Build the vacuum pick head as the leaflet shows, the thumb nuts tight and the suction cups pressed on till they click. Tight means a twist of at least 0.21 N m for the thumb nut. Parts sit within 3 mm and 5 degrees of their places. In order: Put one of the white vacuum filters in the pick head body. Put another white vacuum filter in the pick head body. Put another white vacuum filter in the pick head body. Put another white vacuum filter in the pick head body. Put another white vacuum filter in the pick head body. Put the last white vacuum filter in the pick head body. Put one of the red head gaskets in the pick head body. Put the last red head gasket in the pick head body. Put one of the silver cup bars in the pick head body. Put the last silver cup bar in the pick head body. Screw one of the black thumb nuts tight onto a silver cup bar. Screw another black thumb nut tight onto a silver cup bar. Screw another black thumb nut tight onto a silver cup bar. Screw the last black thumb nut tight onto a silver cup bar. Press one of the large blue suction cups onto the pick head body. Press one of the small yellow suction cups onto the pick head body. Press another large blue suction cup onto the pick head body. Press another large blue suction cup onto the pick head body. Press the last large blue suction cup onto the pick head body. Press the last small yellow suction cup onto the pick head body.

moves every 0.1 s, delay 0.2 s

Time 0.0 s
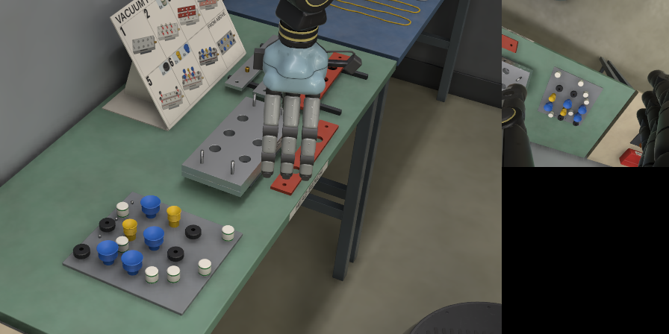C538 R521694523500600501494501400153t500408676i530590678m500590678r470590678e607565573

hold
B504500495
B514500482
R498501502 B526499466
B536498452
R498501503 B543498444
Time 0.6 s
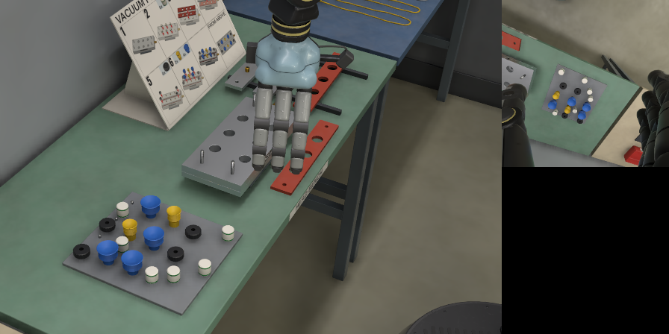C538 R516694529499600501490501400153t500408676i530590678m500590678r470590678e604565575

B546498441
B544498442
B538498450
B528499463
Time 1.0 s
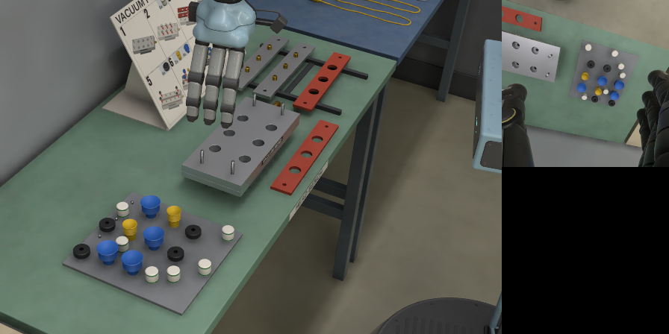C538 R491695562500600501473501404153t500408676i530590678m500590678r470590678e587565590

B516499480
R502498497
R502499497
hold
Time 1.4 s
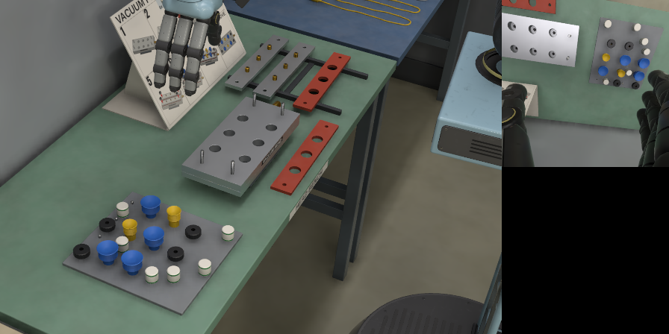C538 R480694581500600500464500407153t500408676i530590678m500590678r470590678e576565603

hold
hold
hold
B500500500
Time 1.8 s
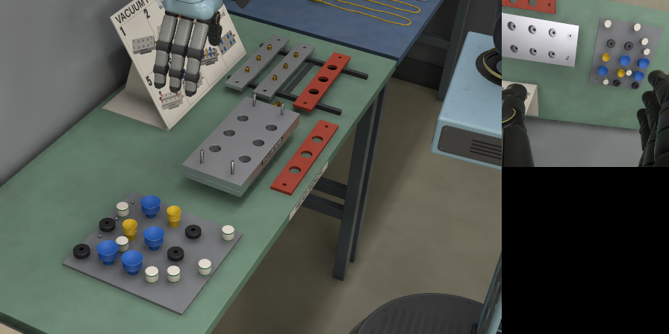C538 R480695581500600501464501407153t500408676i530590678m500590678r470590678e576565603

Ri500506497r500506497
Ri500517492r500517492
Ri500524487r500524487
Ri500526483r500526483
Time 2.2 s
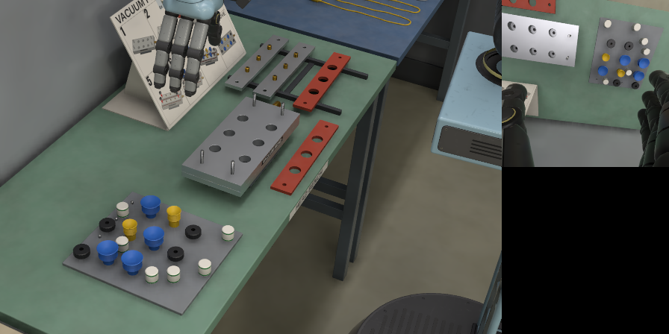C538 R480695581500600501464501407153t500408676i530597675m500590678r470597675e576565603

Ri500519486r500519486
hold
hold
hold
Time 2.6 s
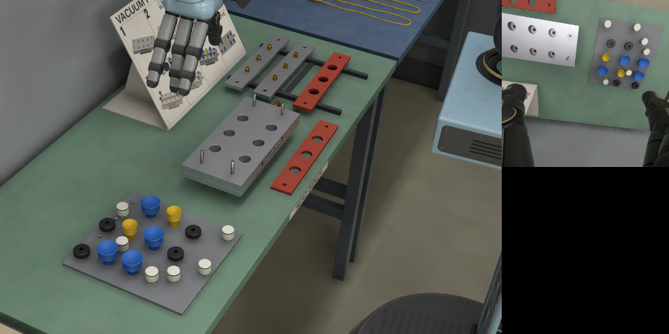C538 R480695581500600501465501407153t500407676i530622659m500590678r470622659e576565603

R501502499t500502500m500499500
R502505498t500505500m500495500
R503508496t500508500m500492500
R504511494t500510500m500490500
R505514492t500510499m500490499
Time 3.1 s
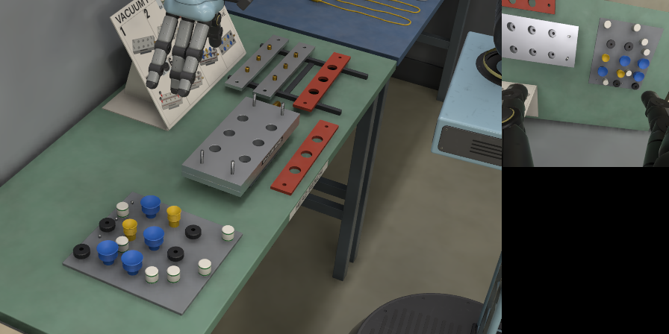C538 R481696580500600501464501407153t500410676i530625657m500588678r470625657e576565603

R506516491t500509499m500490499
R507517491t500507500m500490500
R507517492499501500500t500506500m500490500
R507516491t500507500m500489500
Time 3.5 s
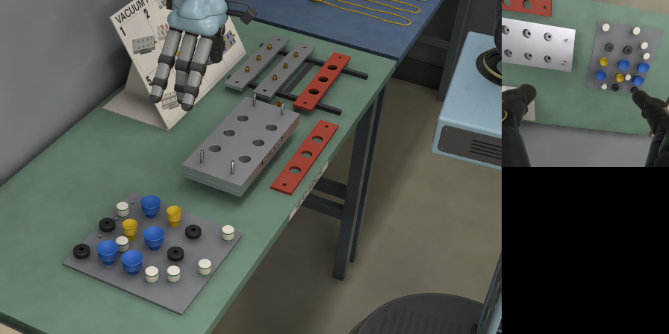C538 R483701577500600501465501407129t500422676i530625657m500574678r470625657e574566602

R507516491t500507500m500489500
R506516491t500508500m500489500
R506517491t500508499m500489500
R506517491t500508500m500488500
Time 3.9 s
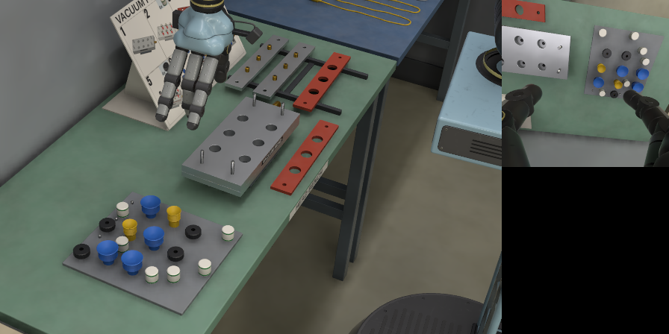C538 R486709573500600500464500407109t500429676i530625657m500561678r470625657e572567601

R507517491t500509500m500488500
R507517491499501501500t500509500m500488500
R507517491t500510500m500489500
R506516491t500509500m500495500
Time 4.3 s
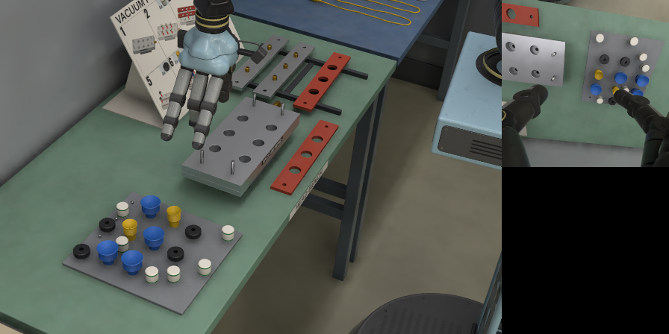C538 R488717569500600500464500407086t500438676i530625657m500548678r470625657e568569599

R506516491t500509500m500495500
R507517492t500510500m500496500
R507517492t500511500
R506516491499501500500t500512500
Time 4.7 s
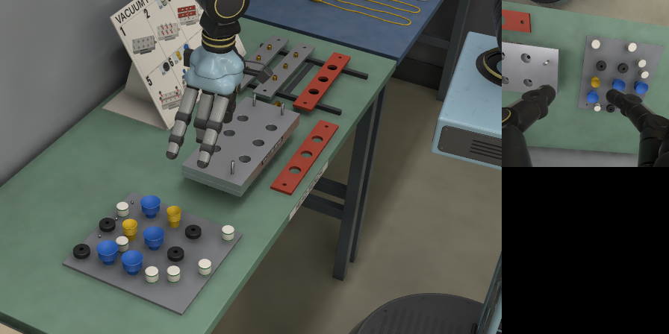C538 R491724565499600499463499407067t500448676i530625657m500538678r470625657e565571597

R506516491t500505499i500499501m500490498r500499501
R507517491t500501500i500500499m500499500r500500499
R507517491t500502500m500502501
R506517491t500503500i500501499m500505501r500501499
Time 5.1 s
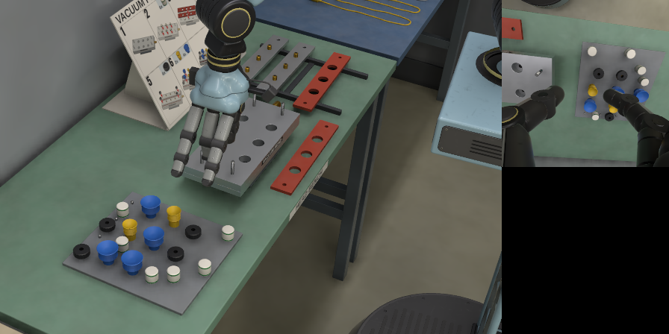C538 R494732561499600498462498408050t500460676i530625657m500533678r470625657e561574594

R506517492i500503497r500503497
R506517492i500503497r500503497
R506518493i500504496r500504496
R505518494499501501500i500503497r500503497
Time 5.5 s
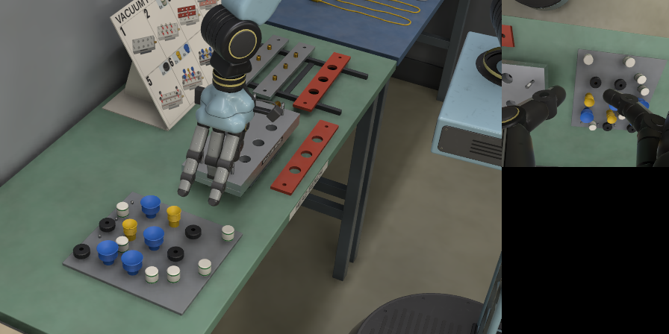C538 R496739557499600498462498408050t500462676i530621660m500535678r470621660e557577591

R504518494
R503516496
R501513498i500503497r500503497
R500509499
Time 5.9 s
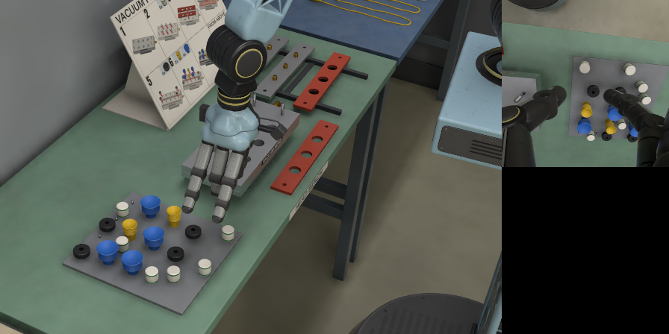C538 R498747554499600497461497408050t500462676i530620661m500535678r470620661e553581588

R501506500i500503497r500503497
Ri500503497r500503497
Ri500503497r500506494
R500500500i500503497
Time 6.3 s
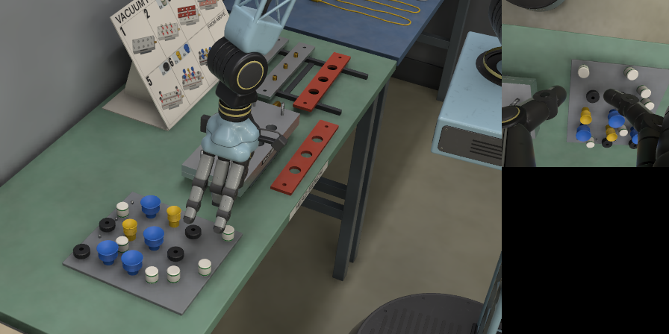C538 R499752553499600497461497408050t500462676i530618663m500535678r470618663e550584586

Rr500507494
Rt500502500i500508493m500498500
R500505500t500505500m500495500
R500510500m500495500
R499516501t500505500m500495500
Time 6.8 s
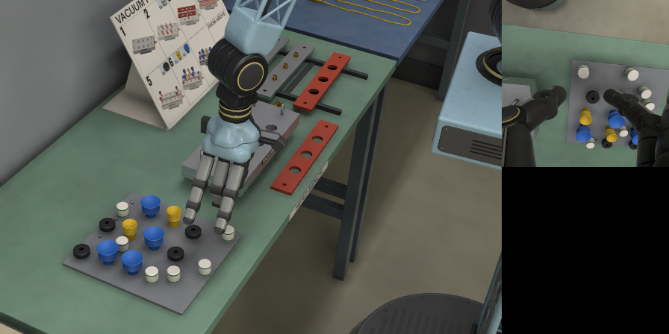C538 R499752553499600497461497408049t500463676i530616664m500535678r470622659e550584586

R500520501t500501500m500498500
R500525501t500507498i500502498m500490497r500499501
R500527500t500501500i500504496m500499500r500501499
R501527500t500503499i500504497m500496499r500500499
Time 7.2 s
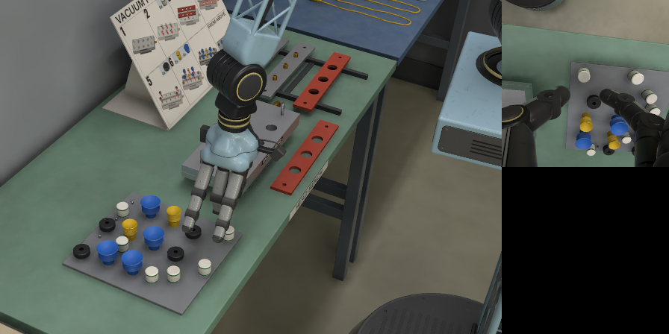C538 R499759553499600497461497408039t500468676i530621660m500529678r470624658e546588584

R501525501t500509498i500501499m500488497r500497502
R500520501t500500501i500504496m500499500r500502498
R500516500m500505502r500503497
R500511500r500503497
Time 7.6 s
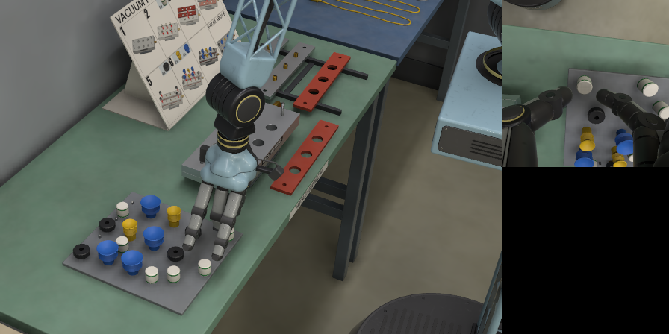C538 R499771553499600497461497408028t500472675i530622659m500522676r470620661e539596581

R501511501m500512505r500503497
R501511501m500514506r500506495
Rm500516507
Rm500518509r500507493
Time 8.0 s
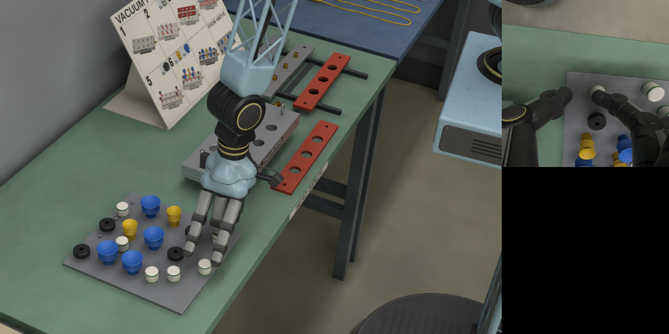C538 R498774553498600496462496408024t500471676i530625657m500518672r470618663e537598580

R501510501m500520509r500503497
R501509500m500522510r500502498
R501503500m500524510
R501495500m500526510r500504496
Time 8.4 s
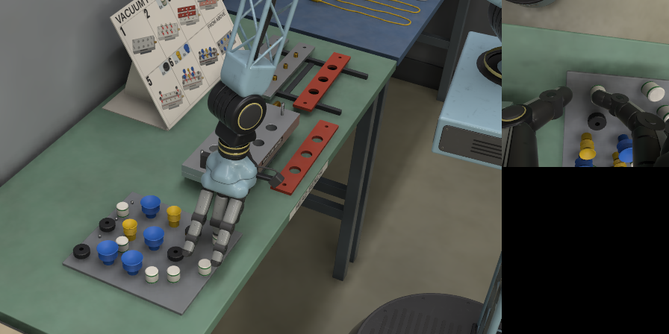C538 R498774553497600496462495408025t500470676i530625657m500519673r470622659e538598580

R500481499m500526508
R500468499
R500460500501500499500m500493498r500503497
R501462500m500484495
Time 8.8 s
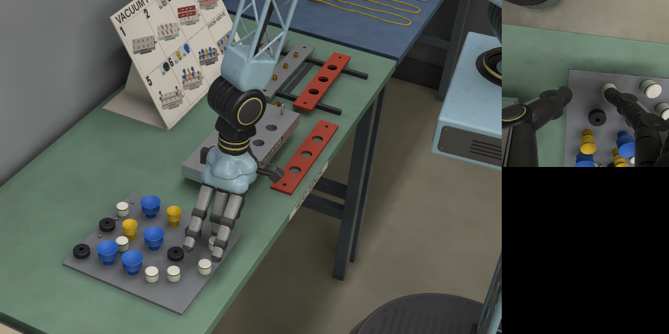C538 R498770553498600496461496408048t500470676i530625657m500541683r470622660e540595582

R500476500m500485495
R500489499m500491497r500503497
hold
hold
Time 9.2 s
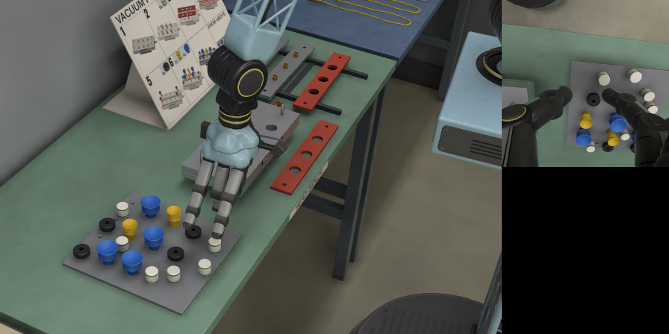C538 R499755553498600497461497408038t500470676i530625657m500531679r470621660e548585585

Rr500503497
hold
R499499500
R497497497500498500500r500503497
R494495492500494500500
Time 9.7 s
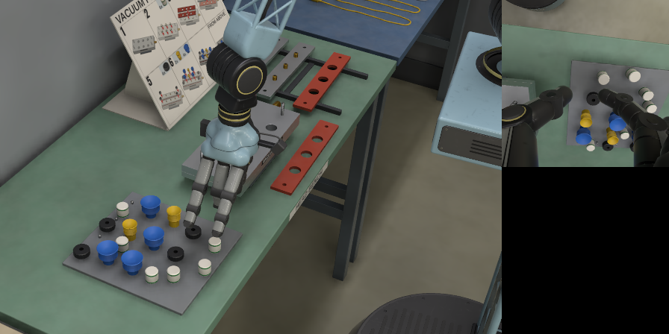C538 R498754553499600497461497408034t500470676i530625657m500528678r470619662e549585586

R490498485500488500500r500506495
R487505480500483500500r500507494
R488516483499481500500r500505496
R493523490499481500500r500503497
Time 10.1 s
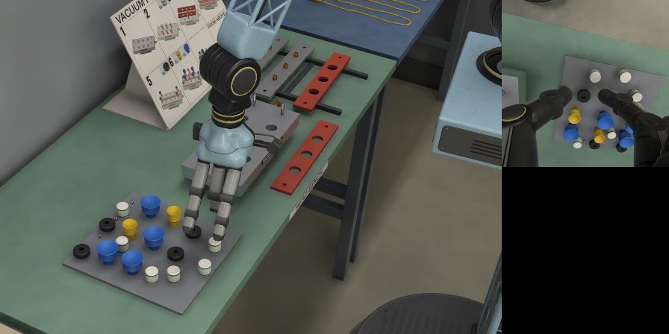C538 R495753549499600497474497404034t500470676i530625657m500528678r470620661e548586586

R497521496500487501500
R499514498500493501500
R501507499
R501502501500499500500
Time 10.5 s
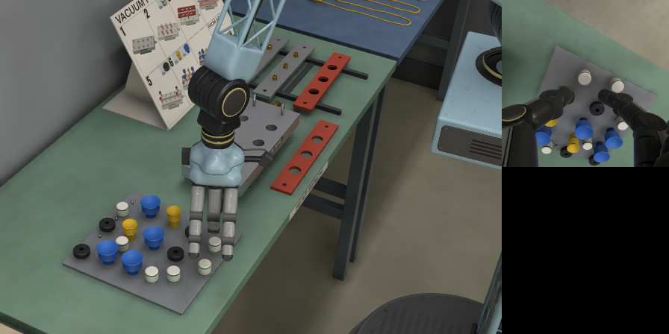C538 R492762544500600497497497400034t500470676i530625657m500528678r470624657e540594585

hold
hold
R500506500
R499512501
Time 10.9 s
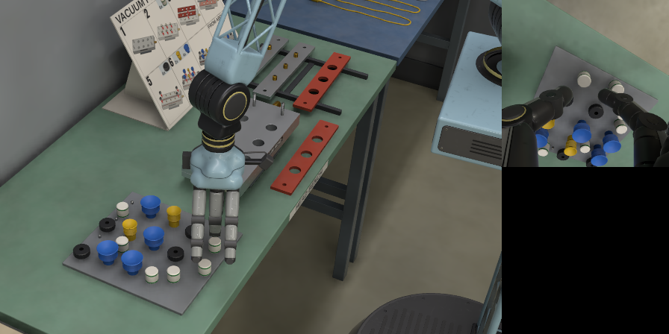C538 R492763544500600497499497400034t500470676i530625657m500528678r470625657e539595585

R499518500
R500521500
R500521501
R500518500
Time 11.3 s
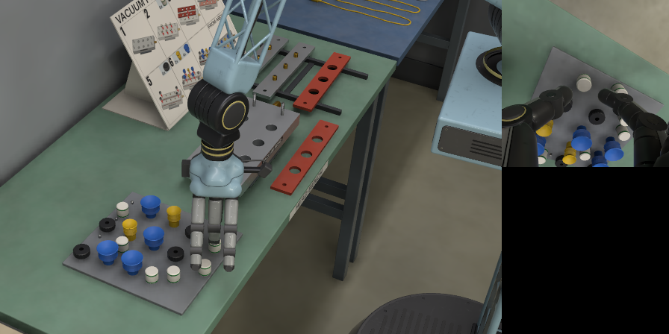C538 R492769544500600497499497400034t500470676i530625657m500528678r470625657e537599584

R500513500
R500509500
hold
hold
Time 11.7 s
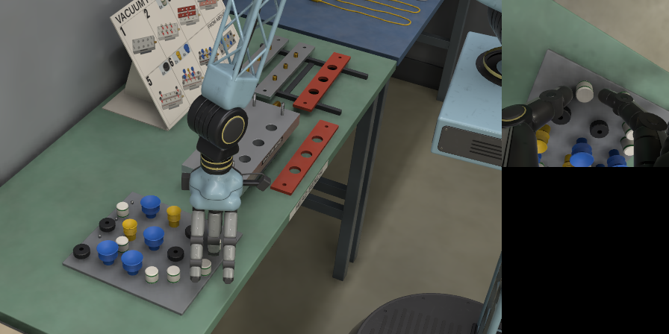C538 R492776544500600497499497400034t500470676i530625657m500528678r470625657e533604582

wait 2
Rt500502500m500498500
Rt500505500m500495500
Rt500505500m500495500
Rt500505500m500495500
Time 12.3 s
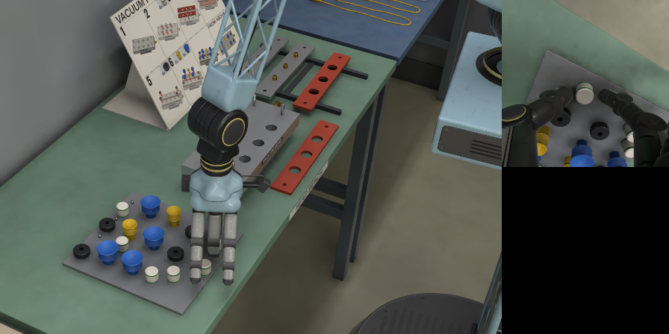C538 R492777544500600497499497400034t500471676i530625657m500527678r470625657e533605581

Rt500505500m500495500
Rt500502500m500498500
Rt500504498i500498502m500493497r500498502
Rt500508497i500493506m500487495r500493506
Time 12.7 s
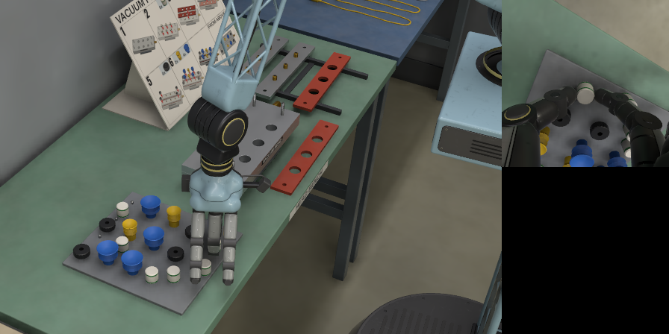C538 R492776544500600497499497400022t500476676i530625657m500522679r470625657e533605581

Rt500511496i500493506m500482493r500493506
Ri500492506m500484494r500492506
Rt500511496i500492506m500483494r500492506
Ri500492506r500492506
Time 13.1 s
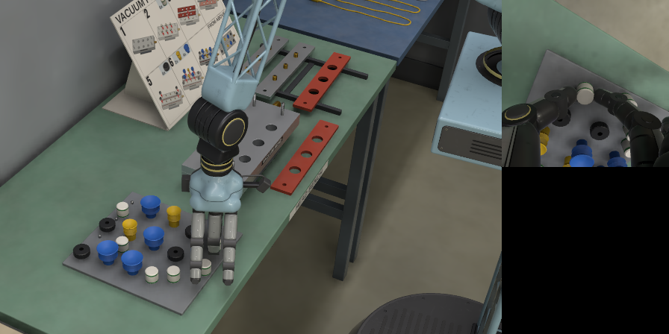C538 R492777544500600497499497400020t500477676i530619662m500520677r470619662e533605581

Ri500492505r500492505
R500499501t500511496i500492505r500492505
R500493501i500492505r500492505
R500485500i500492505r500492505
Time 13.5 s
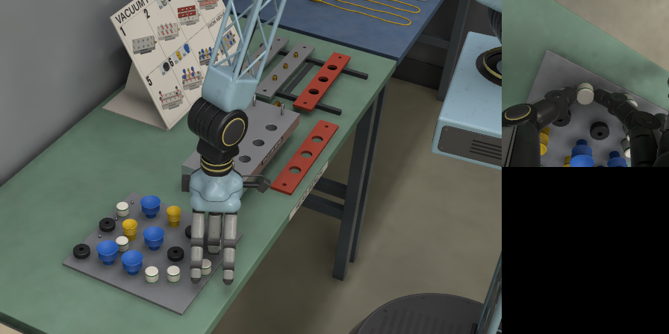C538 R492776544500600497499497400019t500477675i530608669m500520678r470607670e533605581

R501473500i500492504r500493504
R501463501
R500454504i500495502
R501452512
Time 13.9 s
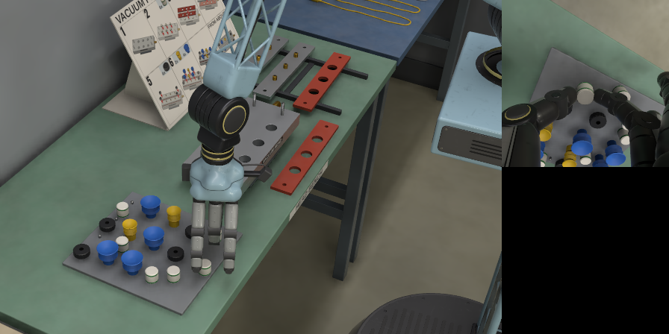C538 R492768545500600497499497400019t500477675i530599674m500520678r470600674e536600583

R502466529i500497501r500498501
R502483547
R503495556499501499500
R503498557
